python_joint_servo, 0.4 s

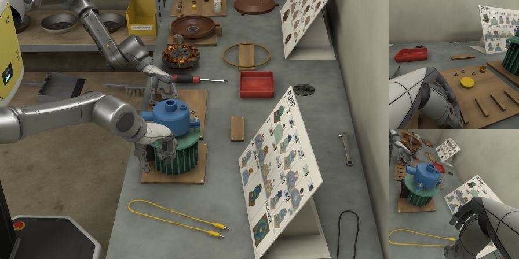R joints 78 91 -85 123 92 -37 4, 582 -327 228, 1 0 -100, 70 71 0, 44, tips 14 21 134, 25 80 135, 6 81 135, -11 43 71. L joints 17 70 -58 117 16 -21 93, 525 255 5, 0 -58 -81, -100 0 0, 5, tips 17 -36 122, 19 -66 124, 7 -47 80, -11 -44 71. Torso joints 722. Base. Camera 798 -1569 1246, -7 80 -59, 100 6 -4
right.servo_j([1.360, 1.587, -1.477, 2.150, 1.611, -0.639, 0.069])
right.gripper.move(0.044)
right.move_thumb(0.014, 0.021, 0.134)
right.move_index(0.025, 0.080, 0.135)
right.move_middle(0.006, 0.081, 0.135)
right.move_ring(-0.011, 0.043, 0.071)
left.servo_j([0.292, 1.222, -1.009, 2.039, 0.287, -0.358, 1.627])
left.gripper.move(0.005)
left.move_thumb(0.017, -0.036, 0.122)
left.move_index(0.019, -0.066, 0.124)
left.move_middle(0.007, -0.047, 0.080)
left.move_ring(-0.011, -0.044, 0.071)
torso.move(0.722)
base.move(0.000, 0.000, 0.000)

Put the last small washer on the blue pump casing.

left.gripper.move(0.000)
left.move_thumb(0.018, -0.040, 0.122)
left.move_index(0.019, -0.061, 0.123)
left.move_middle(0.007, -0.047, 0.079)
